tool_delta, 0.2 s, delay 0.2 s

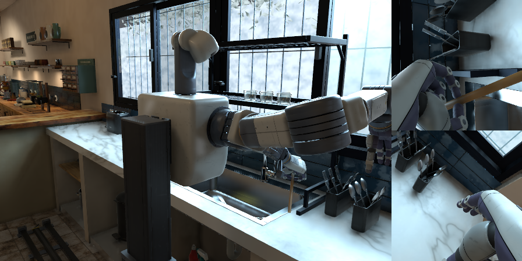R 517 276 843, 0 100 0, 74 0 68, 96, tips 15 -12 123, 21 106 124, 4 106 125, -13 107 122, -28 104 102. L 422 479 1262, 7 79 61, -99 0 11, 2, tips 17 -32 107, 22 -53 107, 7 -45 63, -10 -43 56, -22 -42 51. Base. Camera 630, 0 21 98, 100 0 0

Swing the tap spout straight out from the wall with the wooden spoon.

R499500500500500500500 L500499499500500500498t500498498i499508495m500500500r500501500l501501501 B500500500
